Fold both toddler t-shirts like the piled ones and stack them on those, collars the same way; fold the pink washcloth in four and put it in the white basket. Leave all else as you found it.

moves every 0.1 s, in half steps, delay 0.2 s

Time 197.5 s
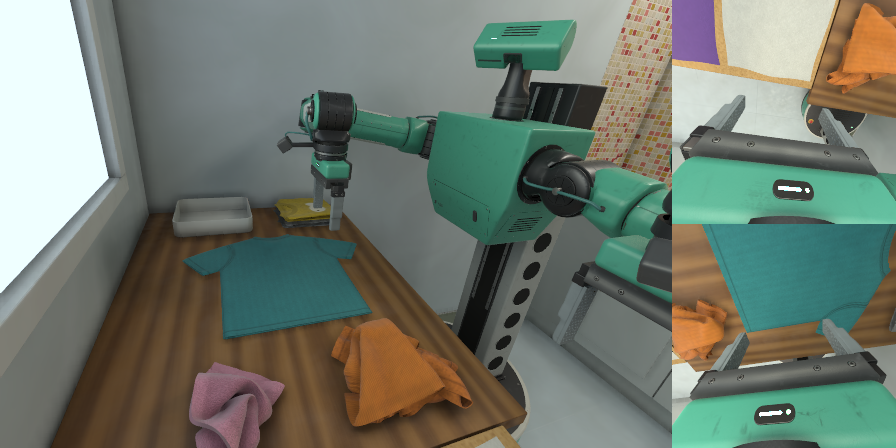C524 R498570409500600500467500594110e487527500 L570562300500600500467500594110e654546306

hold
R501498521 L493500524500500500497
R503498542 L481504547500500500493
R500498559 L471504565
R501498566 L466504573500500500496
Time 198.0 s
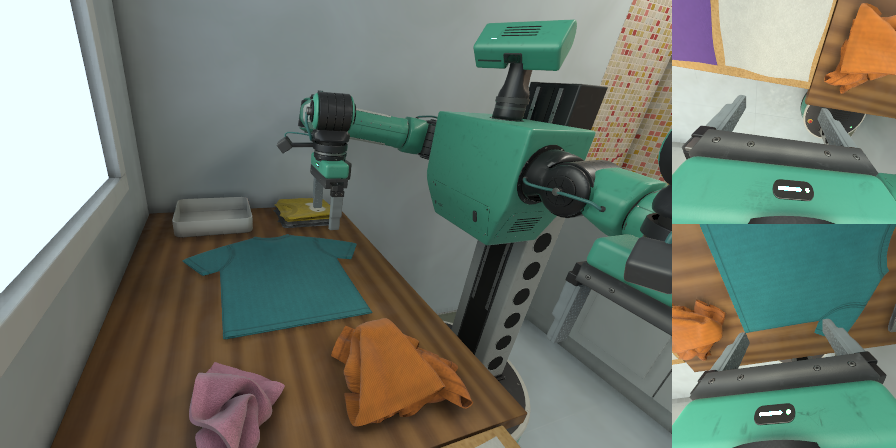C524 R498570412500600500467500595110e486527504 L568563304501600500467500594103e654543306

R501500572 L463506579
R501500578 L461508586500500500494
R501498583 L457508593e460394508
R502498588e504500581 L455508597501500501495e445400512
R502498591 L451510601
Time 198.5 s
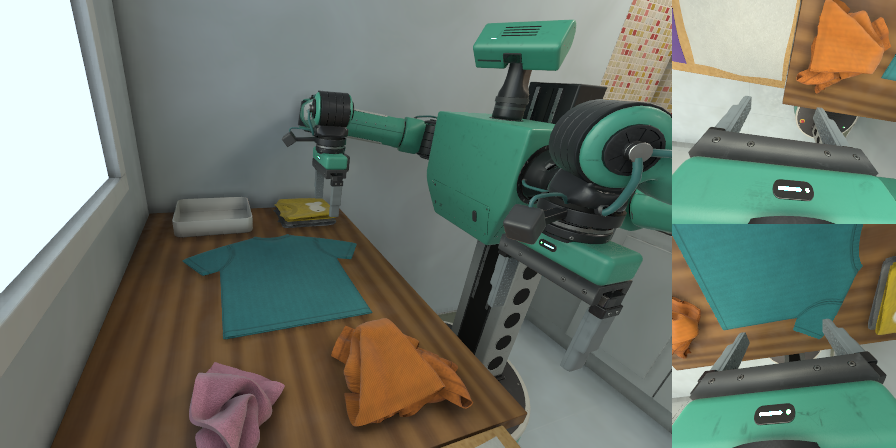C524 R499570431500600500467500594110e485529522 L557566327501600500467501594088e649518307

R500502506 L513492479500500500500e516526496
Le544572488
R500502503500500500500 L521498462501500501500
hold
hold
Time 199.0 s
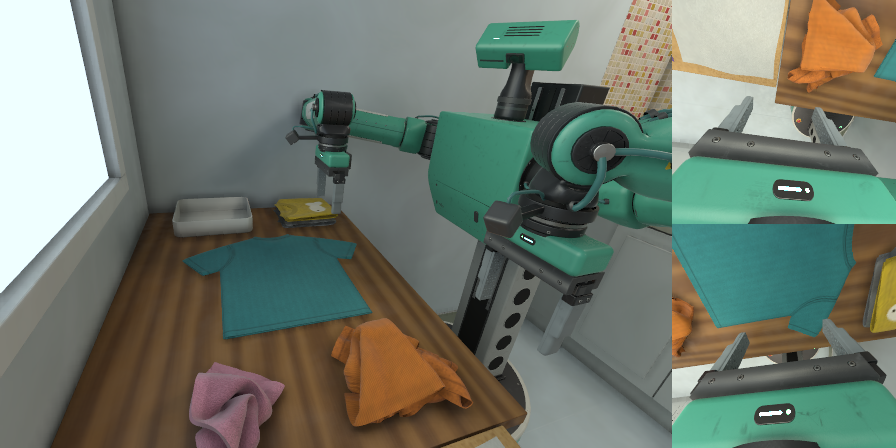C524 R499570431500600500467500594110e485529523 L558566326501600500467500594088e648516307

B500502501
B500511501
R500498503 B501524500
B502538500
B502549500
